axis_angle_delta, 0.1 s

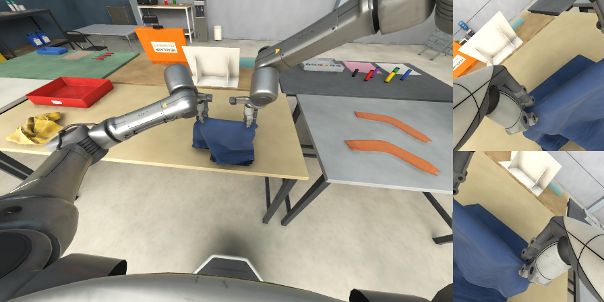R 656 -31 185, 0 0 -100, 100 8 0, 4, tips 16 33 135, 26 51 135, 9 54 137, -12 52 131. L 664 162 186, 0 0 -100, -100 9 0, 3, tips 16 -35 134, 25 -54 136, 8 -56 137, -11 -53 132. Base. Head 6 49. Camera 134 9 591, 65 6 -75, 10 -100 0

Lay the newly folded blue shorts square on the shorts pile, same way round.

right position: 1.3 0.0 -1.4; rotation: 0.58 -0.78 0.26 0.2; gripper: 0.1; thumb: 0.5 3.8 -1.6; index: -0.6 -1.7 -0.9; middle: -0.4 -1.2 -0.7; ring: 0.0 -0.4 -0.2
left position: 1.2 0.0 -1.5; rotation: -0.32 -0.93 0.17 0.2; gripper: 0.0; thumb: 0.4 -3.2 -1.4; index: -0.5 2.0 -1.0; middle: -0.2 1.3 -0.7; ring: 0.0 0.1 -0.1
base: 0.0 0.0 0.0
